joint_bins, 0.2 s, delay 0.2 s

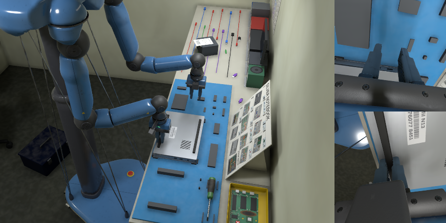R joints -25 -9 108 0 -100 -65, 352 -88 51, 0 0 -100, 100 -1 0, 11. L joints 0 7 98 0 -105 -90, 477 217 90, 0 0 -100, 100 0 0, 32. Torso joints 810. Base. Camera 624 -1194 1259, -15 73 -67, 98 20 -1

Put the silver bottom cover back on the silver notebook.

128 129 125 128 130 128 18 128 128 127 128 128 128 88 128 128 128 128
